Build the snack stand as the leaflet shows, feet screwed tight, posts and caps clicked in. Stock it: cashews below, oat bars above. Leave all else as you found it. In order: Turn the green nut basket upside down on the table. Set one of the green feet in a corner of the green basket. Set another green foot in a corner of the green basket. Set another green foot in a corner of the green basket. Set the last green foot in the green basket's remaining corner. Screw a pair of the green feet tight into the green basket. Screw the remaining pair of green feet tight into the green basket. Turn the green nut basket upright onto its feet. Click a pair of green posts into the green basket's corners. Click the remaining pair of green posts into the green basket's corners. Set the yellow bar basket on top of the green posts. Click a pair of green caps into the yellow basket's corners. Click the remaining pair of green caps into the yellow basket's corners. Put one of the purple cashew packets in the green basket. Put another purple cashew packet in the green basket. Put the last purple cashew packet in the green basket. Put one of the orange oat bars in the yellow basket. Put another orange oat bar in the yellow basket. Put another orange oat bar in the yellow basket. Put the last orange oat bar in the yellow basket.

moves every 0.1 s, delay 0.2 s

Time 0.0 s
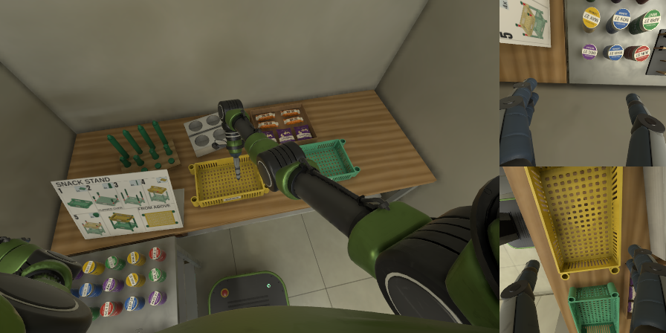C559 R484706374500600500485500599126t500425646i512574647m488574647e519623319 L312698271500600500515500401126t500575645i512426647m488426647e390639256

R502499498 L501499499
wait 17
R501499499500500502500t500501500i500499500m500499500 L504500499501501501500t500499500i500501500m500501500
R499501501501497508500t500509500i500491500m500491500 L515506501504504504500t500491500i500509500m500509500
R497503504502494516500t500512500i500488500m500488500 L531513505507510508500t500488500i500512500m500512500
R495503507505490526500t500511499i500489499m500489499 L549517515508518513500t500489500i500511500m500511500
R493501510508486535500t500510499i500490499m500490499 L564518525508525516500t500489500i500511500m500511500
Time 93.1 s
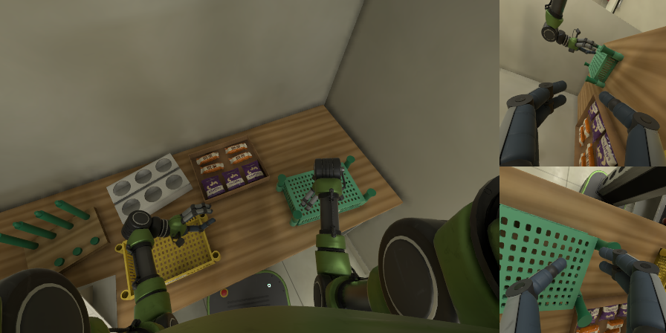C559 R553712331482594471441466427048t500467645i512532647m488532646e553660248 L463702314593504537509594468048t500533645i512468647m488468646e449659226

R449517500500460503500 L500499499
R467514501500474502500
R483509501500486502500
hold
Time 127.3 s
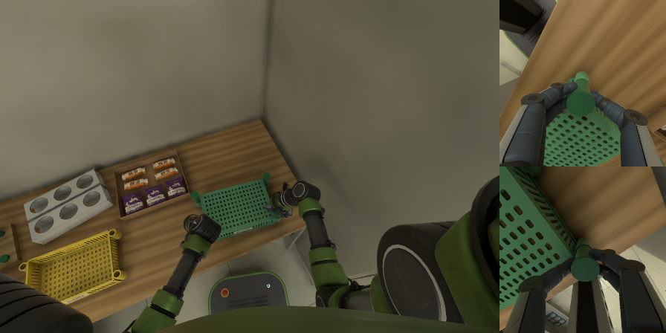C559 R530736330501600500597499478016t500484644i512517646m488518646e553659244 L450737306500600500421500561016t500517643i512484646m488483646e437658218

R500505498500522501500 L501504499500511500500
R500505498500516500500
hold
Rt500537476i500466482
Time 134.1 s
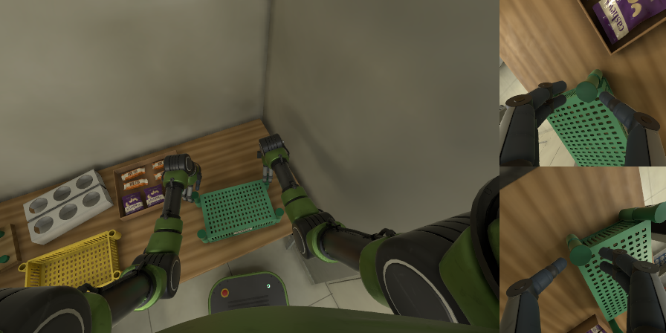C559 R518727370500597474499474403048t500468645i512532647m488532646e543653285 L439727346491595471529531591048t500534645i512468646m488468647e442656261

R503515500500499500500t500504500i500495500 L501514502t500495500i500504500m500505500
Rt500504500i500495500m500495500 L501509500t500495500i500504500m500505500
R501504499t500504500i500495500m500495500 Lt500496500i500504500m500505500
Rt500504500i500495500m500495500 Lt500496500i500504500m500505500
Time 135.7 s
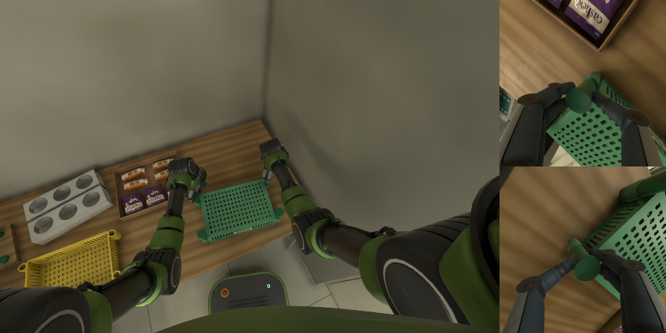C559 R519734369486596477451473417020t500481644i512517646m488519646e542652287 L439733346476595479570531564020t500519644i512481646m488482646e443656261

R503499497500579499500t500519492i500483493m500482493 L501500496500577499500
R502499497500579499500 L500500496500578499500
R501499496500579499500 L499500496499578500500
R500499496500578499500 L498500496499578500500
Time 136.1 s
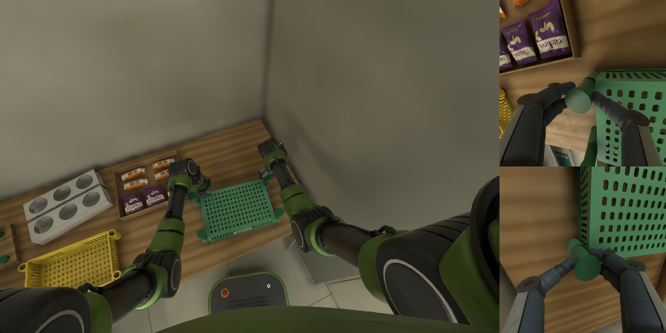C559 R519734369474596496405473483019t500482644i512517646m488519646e541651289 L440734346469595504594532490020t500519644i512481646m488482646e443656260

R500499496499578500500 L498499496499577500500
R499499496499578500500 L497499496499577500500
R499499497499579500500 L497499496499577500500
R498500497499579500500 L496500497500577501500
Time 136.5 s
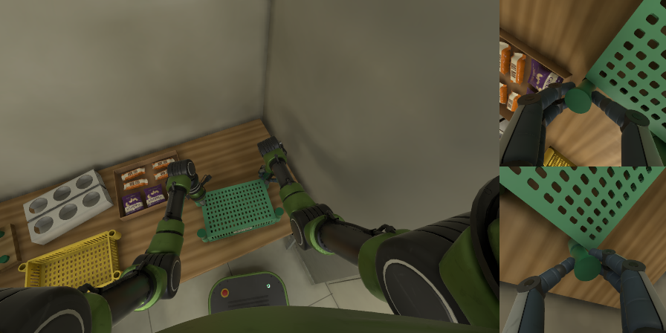C559 R519734369480596518426473561019t500482644i512517646m488518646e541651290 L439734346483595527554531422020t500519644i512481646m488483646e443656260

R498500498499579501500 L496500498500578501500
R498500498500579501500 L496500498500578501500
R497500499500579501500 L496499499500578501500
R497500499500579501500 L496499500500578501500
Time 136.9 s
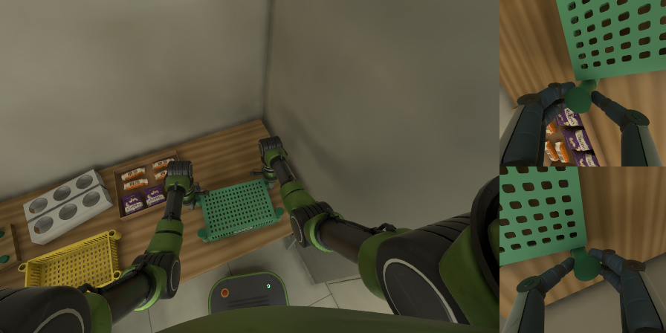C559 R519734369501596527498473596019t500482644i512517646m488518646e541650291 L439734345509595531476532408020t500518644i512481646m488482646e442656260

R497500500500579502500 L496499501500578501500t500481492i500517493m500518493
R497500501500579502500 L496499503501578501500
R498500502501579501500 L497499503501578501500
R499499502501579501500 L498499504501578501500
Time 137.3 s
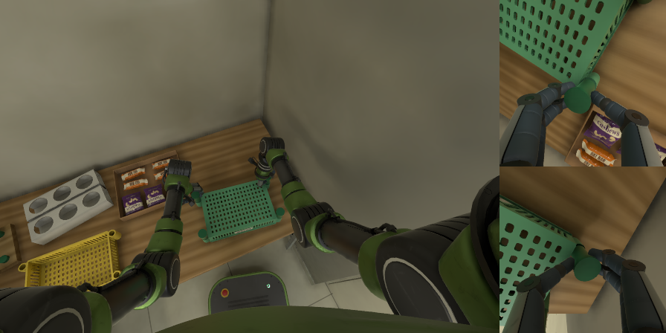C559 R518734369521596517572473564019t500482644i512516646m488518646e542651290 L439734345529595513415532458020t500518644i512481646m488482646e442656261

R499499503501579501500 L499499504501578501500
R500499503502579501500 L500499504502578500500
R500500504502578500500t500515495i500488496m500486495 L501499503502576500500t500486495i500513495m500514495
R501500503502569500500t500505499i500496499m500495499 L501499503502568500500t500495499i500505499m500505499
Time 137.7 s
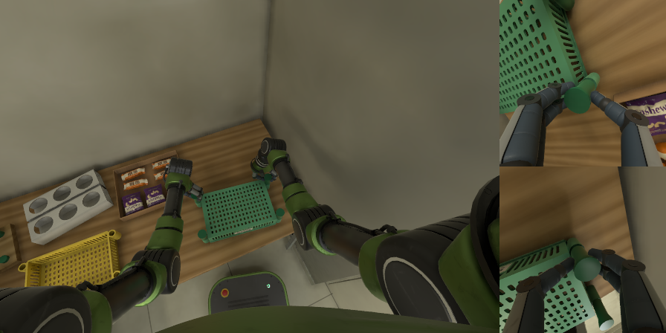C559 R518734369526596495595473486019t500481644i512516646m488518646e543652289 L439734346529595486413532537020t500518644i512481646m488482646e442656263

R500500503502557500500t500499500i500501500m500501500 L501499503502557500500t500501500i500499500m500499500
R500499503502538500500t500498500i500502500m500502500 L500499502501538500500t500502500i500498500m500498500
R500499502t500497500i500503500m500503500 Lt500503500i500497500m500497500
Rt500497500i500504500m500503500 L501499501501508499500t500503500i500496500m500497500
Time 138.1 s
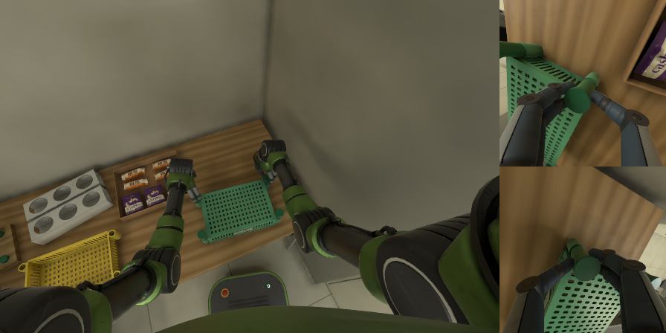C559 R518734369516596479561473425022t500479644i512517646m488520647e543652287 L439734346512595471459531586024t500520644i512479646m488480647e442655263

Rt500489500i500512500m500511499 L501499500t500510500i500491500m500489499
Rt500491500 Lt500509501
Rt500494501m500507500 Lm500493500
Rt500498501 Lm500498500
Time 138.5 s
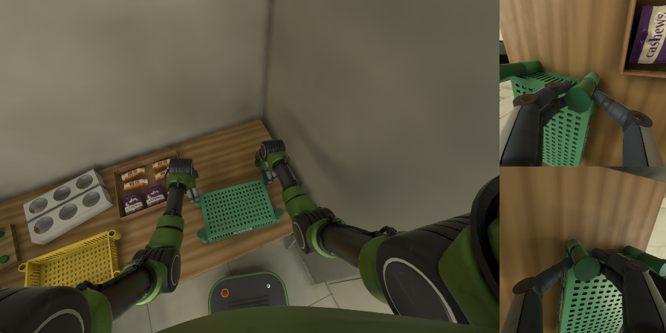C559 R518734370514597478552474418037t500472645i512525646m488527647e543652287 L438734347509595470470531590037t500527645i512473646m488473647e442655263

hold
R500499499500498500500 L500499499500497500500t500501500
R500499499500486500500 L500499499500486500500
R499499498500470500500 L499499498500471500500
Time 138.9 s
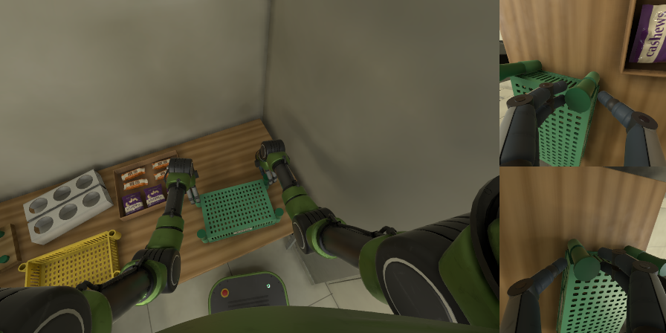C559 R518734370514597478552474419046t500468645i512530646m488531647e542652287 L439734347510595470469531590045t500531645i512469646m488469647e442656263

R499499497500451500500 L498499497500452500500
R498499496500437501500 L497499497500437500500
R498499496500428501500 L497499496500428500500
R498499496500424501500 L498499497500424501500
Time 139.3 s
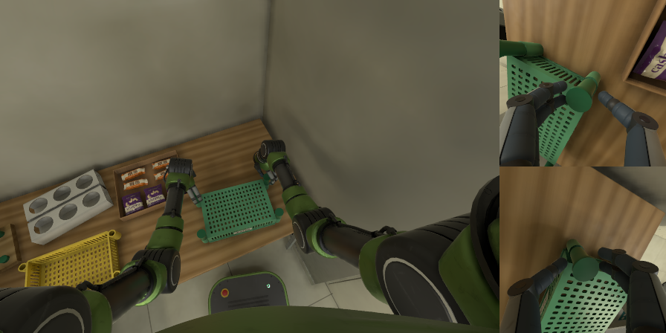C559 R518734369523596486581473449046t500468645i512530646m488531647e543652288 L438734346522595477435532569046t500532645i512469646m488469647e442656262

R499499497500422501500 L498499496500423501500
R500499496500421501500 L499499497500423501500
R501499496499421501500 L500499496500422501500
R501499496499422501500 L501499496500422501500
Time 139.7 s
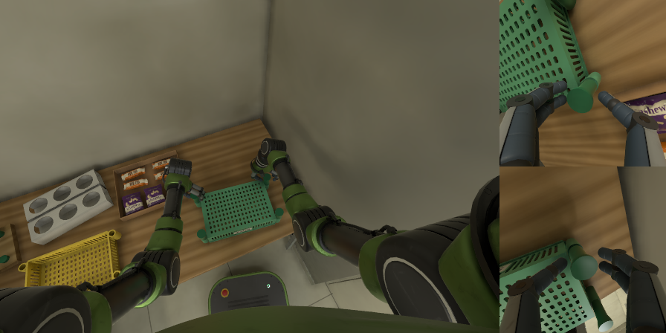C559 R518734369526596508592473527046t500468645i512530646m488531647e542651289 L438734345532595501405532497046t500532645i512469646m488469647e442656261

R502499497499422500500 L501499496500422501500
R502499498499422500500 L502499497499423500500
R502499498499422500500 L502499497499423500500
R502499498499422500500 L503499497499423500500
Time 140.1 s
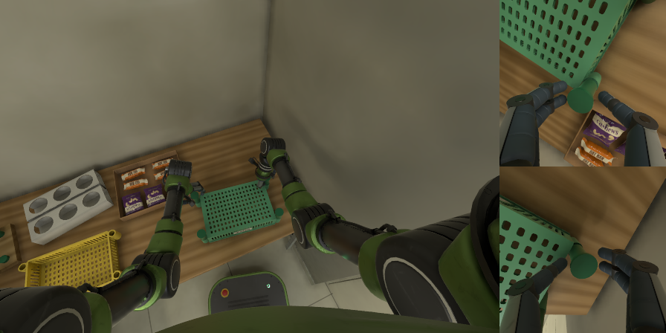C559 R519734369511596525539473588046t500468645i512530646m488531647e542651291 L439734345520595525441532426046t500532645i512469646m488469647e442656260

R503499498499422500500 L503499498499423500500
R503499499499422500500 L503499498500423500500
R503499499499422500500 L503499499500422500500
R503499500499421500500 L503499499500422499500
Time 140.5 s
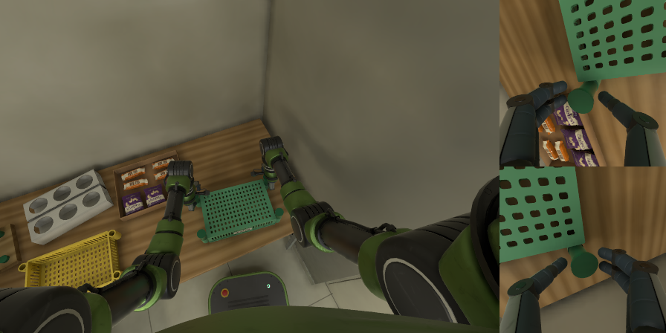C559 R519734369489596524458473587046t500468645i512530646m488531647e541650291 L439734345495595531517532407046t500532645i512469646m488469647e443656260

R502499501500421499500 L503499500499422499500
R502499501500421499500 L503499501499422499500
R501499501500422499500 L502499502500422499500
R501499501500422499500 L502499502500422499500
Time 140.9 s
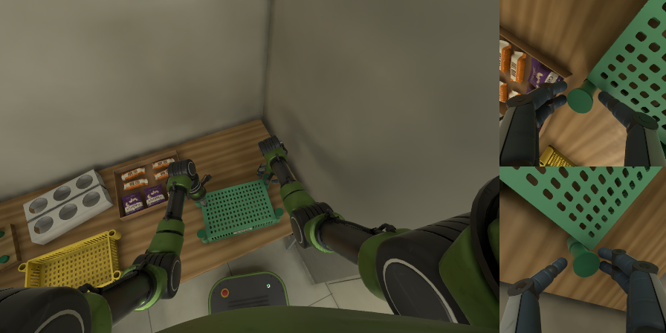C559 R519734369474596507407473524046t500468645i512530646m488531647e541651290 L439734346473595516582532452046t500532645i512469646m488469647e443656261

R500499501501422499500 L501499502500423499500
R499499502501421500500 L500499502500423499500
R499499501501421500500 L499499502501423500500
R499499501501423500500 L499499501501424500500
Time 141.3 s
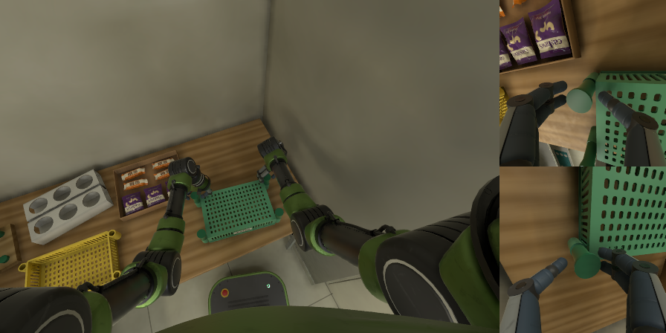C559 R519734370478596484421473444046t500468645i512530646m488531647e541652288 L439734346470595490590532530046t500532645i512469646m488469647e443656262

R499499501501432499500 L499499501501432500500
R499499501502444500500 L499499501501444499500
R500499501502463500500 L500499501501463499500
R500499500501480500500 L500499500501480500500
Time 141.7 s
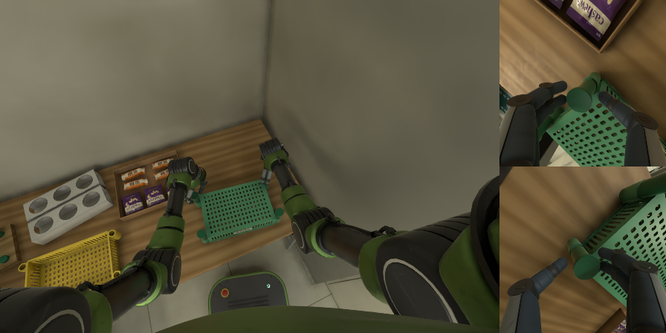C559 R519734370495596474483473405046t500468645i512530646m488531647e542652288 L439733346485595472543532585046t500532645i512469646m488469647e442656263

hold
L501499499
hold
hold
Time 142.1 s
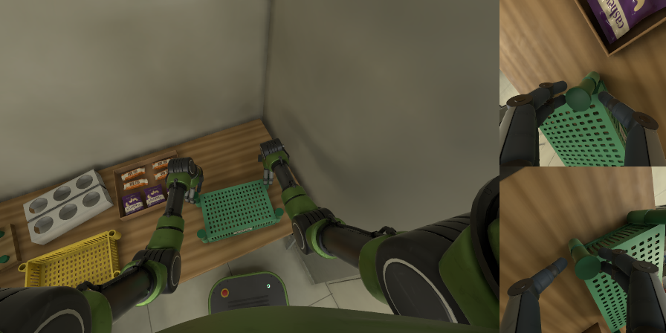C559 R519734370500597474500474403046t500468645i512530646m488531647e542652287 L439733347491595470527531591046t500532645i512469646m488469647e442656262

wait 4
R500499498
hold
hold
hold
R500499499500499500500t500504500i500496500m500496500 L499499499t500496500i500504500m500504500
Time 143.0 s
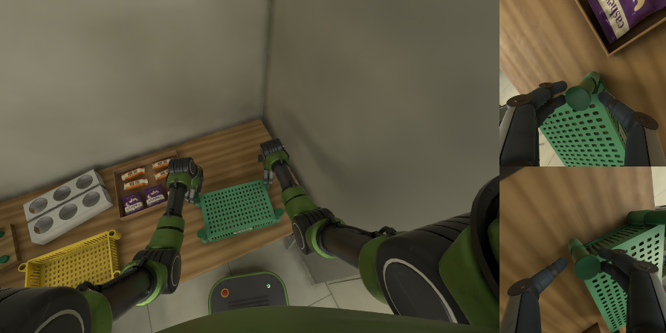C559 R519734370500597474500474403046t500468645i512530646m488531647e542652287 L439733347491595470528531591046t500532645i512469646m488469647e443656262

R499498499t500505500m500495500 L499499499500499499500t500495500m500505500
Rt500505500i500496500m500495500 Lt500495500i500504500m500505500
Rt500505500i500496500m500495500 Lt500495500i500504500m500505500
Rt500505500i500496500m500495500 L500499499500500500500t500495500i500504500m500505500
Rt500505500i500496500m500495500 Lt500495500i500504500m500505500
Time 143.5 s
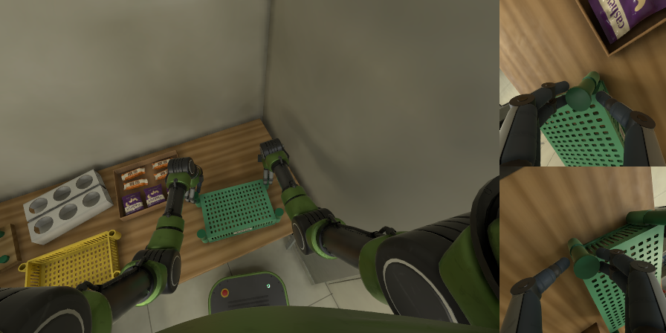C559 R518734370500597474501474403037t500473645i512527646m488527647e542652287 L439733347491595470527531591037t500527645i512473646m488474646e442656262

Rt500505500i500496500m500495500 Lt500495500i500504500m500505500
Rt500505500i500496500m500495500 Lt500495500i500504500m500499500
Rt500505500i500496500m500494500 Lt500501500i500504500
R501500499500502500500t500501499i500499500m500498499 L500499499500502500500t500496499i500502500m500504499
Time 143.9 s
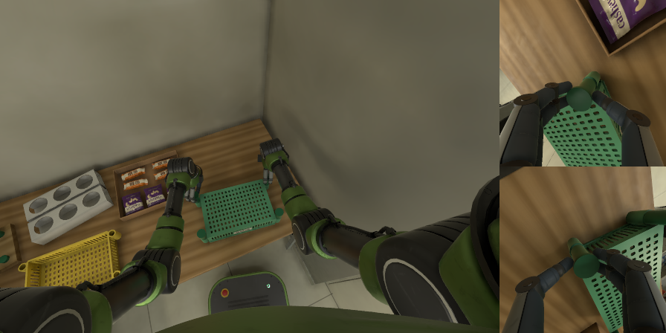C559 R518733370500597474501474403025t500479646i512522646m488521647e542652287 L439733347491595470527531591026t500521646i512478646m488478647e442656263

R501500499500514500500t500509496i500494498m500492497 L501499499500514500500t500488495i500508497m500511497
R502500499500530500500t500518492i500487495m500486494 L502499498500530500500t500486495i500509497m500512497
R502499499500549500500t500523490i500483494m500481493 L502500497500549500500t500485494i500511496m500512496
R503499498500563500500 L503499496500563500500i500511496m500512496
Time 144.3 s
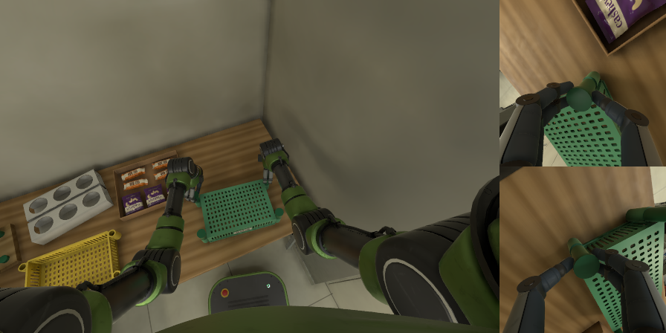C559 R518734370497596474489474404022t500481645i512520646m488520647e542652287 L439733347488595472538531587023t500519645i512479646m488479646e442656262

R503499498501572500500t500520491 L503499496500572500500t500485494i500512496m500513496
R503499497501577499500m500481493 L502499496500576500500
R503499497500578499500t500517493i500486495m500483494 L502500496500577499500t500484494i500513496m500514496
R502499497500579499500t500513495i500489496m500486495 L501500496500577499500t500483493m500515495
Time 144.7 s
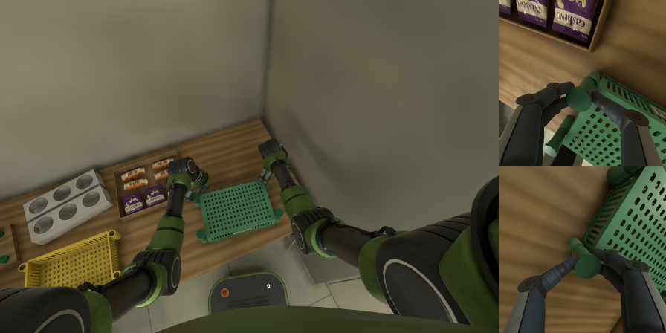C559 R519734369480596483428473436020t500483644i512520646m488520646e542652287 L439733346471595487586532539022t500519644i512479646m488480646e443656261

R502499497500579499500 L500500497500577499500t500482493i500514495m500516495
R501499497500579499500t500515494i500487496m500484495 L500500497500578500500t500481492i500515495m500516494
R500499497500578500500t500518493i500485495m500483494 L499499496500578500500t500480492i500516495m500517494
R500499497499578500500t500520491i500483494m500481492 L498499496499578500500
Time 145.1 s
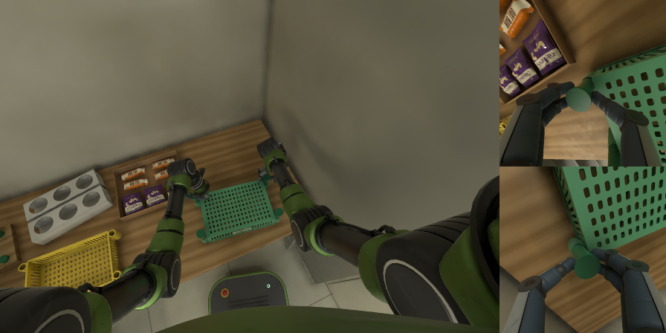C559 R519734369474596504405474514021t500483644i512520646m488520647e541651289 L439734346472595513586531460022t500518644i512480646m488480646e443656260

R499499496499578500500 L498499496499577500500
R498499497499579500500m500481493 L497500497499577500500t500480491i500516494
R498500497499579500500t500519492 L497500498499577500500
R498500498500579501500 L497500498500578500500
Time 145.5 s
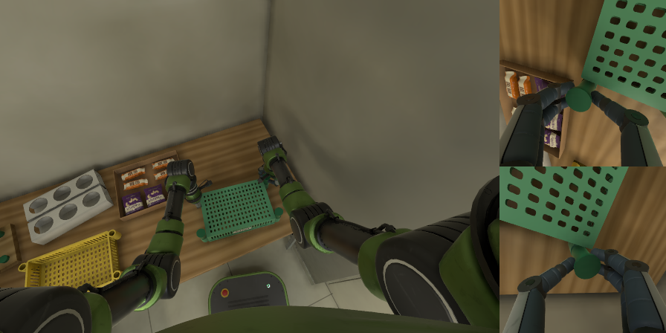C559 R518734369487597523449474582020t500483644i512520646m488519646e541650291 L439733345491595530526531409021t500518644i512480646m488480646e442656260

R498500499500578501500 L497499499500578501500
R497499499500579501500 L497499499500578501500
R497499500500579501500 L497499500500578501500
R497500501500579501500 L497499500500578501500
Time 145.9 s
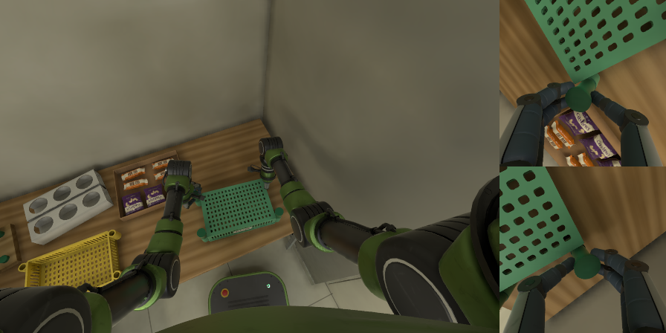C559 R518734369509596525529474592020t500483644i512520646m488519646e541650291 L438734346517595527448532421021t500518644i512480646m488480646e442656260

R498500502501579501500 L498500501500577501500
R498500502501579501500 L498500501500577501500t500481492m500518493
R499500502501579501500 L499499502500578501500
R499499503501579501500 L500499502500578500500
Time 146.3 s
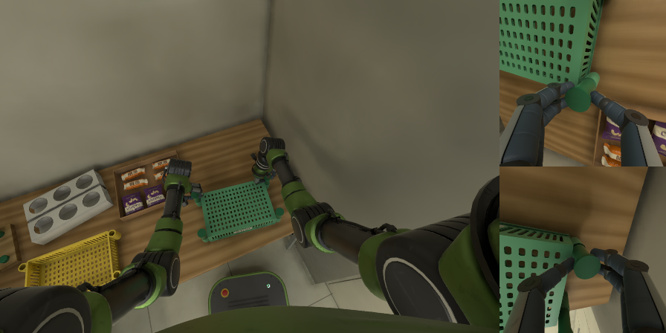C559 R518734369525596509589473538020t500482644i512519646m488519646e542651290 L438734346531595504406531487021t500518644i512480646m488480646e442656261

R500499504502579501500 L501499502501578500500
R501499504502578500500t500515494i500488496m500486495 L501499502501576500500t500486495i500513495m500514495
R501500504502569500500t500505499i500496499m500495499 L502499502501568500500t500495499i500505499m500505499
R501500503502558500500t500499500i500501500m500501500 L501499502501556500500t500501500i500499500m500499500
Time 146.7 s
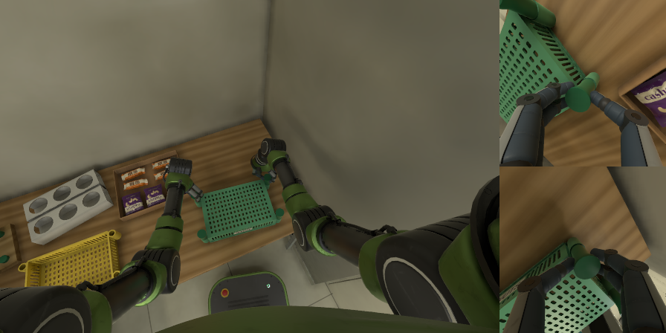C559 R518734369523596487586473457020t500482644i512519646m488519646e543652288 L438734346523595479429532563021t500518644i512480646m488480646e442656262

R500499503502538500500t500498500i500502500m500502500 L501499501501537499500t500502500i500498500m500498500
R500499502t500497500i500503500m500503500 L501499500501520499500t500503500i500497500m500497500
Rt500497500i500504500m500503500 Lt500503500i500496500m500497500
Rt500490500i500510500m500510499 Lt500510500i500492500m500491499
